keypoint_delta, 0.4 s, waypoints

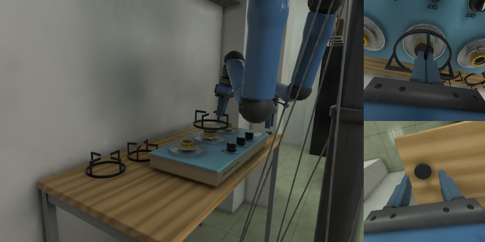R 522 340 1468, -1 100 -1, -55 -1 -83, 57. L 168 197 1066, -17 98 13, -56 2 -83, 5. Base. Camera 394, 0 22 98, 100 -2 0

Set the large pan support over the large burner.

R503501503501500502501502502 L500499500502500504496500495 B500500500
